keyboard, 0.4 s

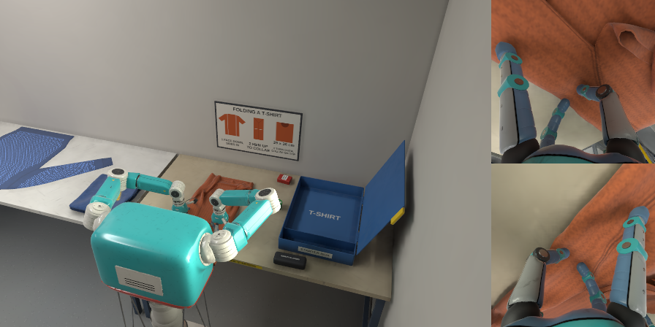R -137 1440 1451, 1 100 1, -95 0 31, 20, tips 0 -17 123, 92 0 112, 0 17 123, -96 0 108. L -345 1440 1516, 0 100 0, 95 1 -32, 19, tips 0 16 123, 93 0 111, 0 -17 123, -96 0 108. Base. Camera 1456, 0 58 82, 100 1 0

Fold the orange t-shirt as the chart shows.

R> r24 z29 thumb 0 -8 0 middle 0 7 0 L> a1 r24 q1 z30 thumb 0 10 -1 middle 0 -8 0
